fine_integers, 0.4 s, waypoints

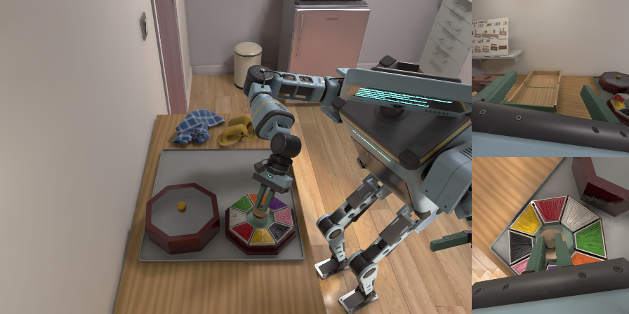R 553 -32 106, 48 23 -85, 42 -91 0, 16. L 430 453 387, 97 -25 -7, -26 -92 -30, 110. Base. Camera 954 577 970, -34 -66 -67, -89 45 0
55280,-3183,10556,-28356,-6292,-8203,1628,42999,45303,38747,-21856,6206,-21174,11000,0,0,0

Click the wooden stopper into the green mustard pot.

55456,-3143,9461,-28344,-6290,-8239,1045,42981,45291,38760,-21852,6211,-21176,11000,-15,-6,-1
